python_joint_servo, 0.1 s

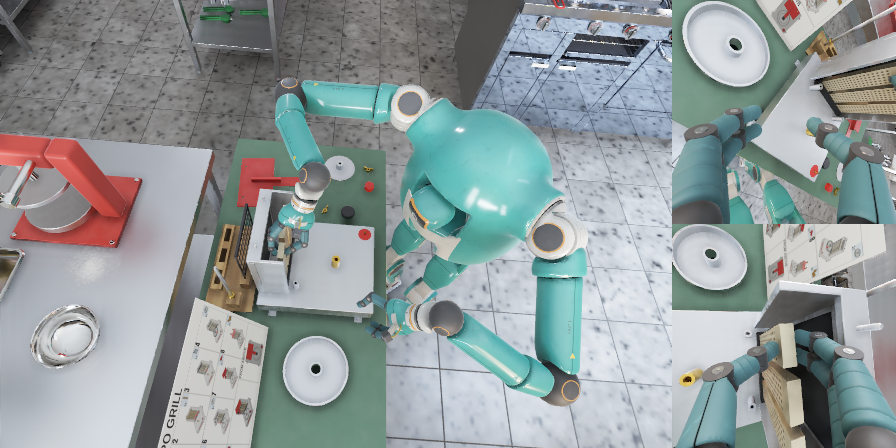R joints 74 68 -54 124 60 -79 112, 505 -180 265, 53 10 -84, 68 -64 35, 13, tips 0 -13 143, 12 18 148, -12 15 147. L joints 47 55 -32 129 -115 71 -20, 429 88 222, 34 -54 -77, -8 -83 55, 50, tips 0 34 146, 12 -33 147, -12 -33 147. Torso joints 469. Base. Camera 690 204 1174, -33 -35 -88, -78 62 5
right.servo_j([1.290, 1.187, -0.938, 2.172, 1.052, -1.381, 1.950])
right.gripper.move(0.013)
right.move_thumb(0.000, -0.013, 0.143)
right.move_index(0.012, 0.018, 0.148)
right.move_middle(-0.012, 0.015, 0.147)
left.servo_j([0.824, 0.967, -0.555, 2.256, -2.000, 1.243, -0.352])
left.gripper.move(0.050)
left.move_thumb(0.000, 0.034, 0.146)
left.move_index(0.012, -0.033, 0.147)
left.move_middle(-0.012, -0.033, 0.147)
torso.move(0.469)
base.move(0.000, 0.000, 0.000)

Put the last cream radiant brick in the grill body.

right.servo_j([1.291, 1.186, -0.941, 2.176, 1.045, -1.383, 1.950])
right.gripper.move(0.018)
right.move_thumb(0.000, -0.017, 0.144)
right.move_index(0.012, 0.021, 0.148)
right.move_middle(-0.012, 0.018, 0.147)
